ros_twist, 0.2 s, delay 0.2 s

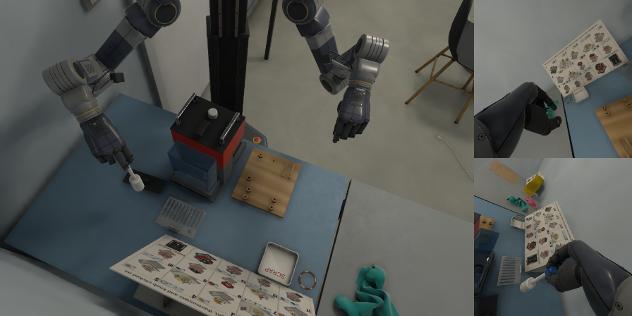R 501 -307 341, 13 8 -99, 83 54 15, 8, tips 15 35 124, 24 56 125, 5 60 125, -10 43 56, -22 42 51. L 458 271 345, 25 -9 -96, -91 33 -26, 6, tips 15 -32 124, 16 -62 126, 7 -44 74, -10 -40 66, -21 -39 59. Base. Camera 908 -66 1068, -48 7 -88, 7 100 4

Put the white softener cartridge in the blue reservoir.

right_twist: {linear: {x: -0.072, y: 0.157, z: 0.066}, angular: {x: -0.02, y: -0.01, z: 0.67}}
right_gripper: {position: 0.000}
right_thumb: {thumb_x: 0.000, thumb_y: 0.000, thumb_z: 0.000}
right_index: {index_x: 0.000, index_y: 0.000, index_z: 0.000}
right_middle: {middle_x: 0.000, middle_y: 0.000, middle_z: 0.000}
right_ring: {ring_x: 0.000, ring_y: 0.000, ring_z: 0.000}
right_little: {little_x: 0.000, little_y: 0.000, little_z: 0.000}
left_twist: {linear: {x: 0.000, y: 0.000, z: 0.000}, angular: {x: 0.00, y: 0.00, z: 0.00}}
left_gripper: {position: 0.006}
left_thumb: {thumb_x: 0.000, thumb_y: 0.000, thumb_z: 0.000}
left_index: {index_x: 0.000, index_y: 0.000, index_z: 0.000}
left_middle: {middle_x: 0.000, middle_y: 0.000, middle_z: 0.000}
left_ring: {ring_x: 0.000, ring_y: 0.000, ring_z: 0.000}
left_little: {little_x: 0.000, little_y: 0.000, little_z: 0.000}
cmd_vel: {linear: {x: 0.000, y: 0.000}, angular: {z: 0.00}}
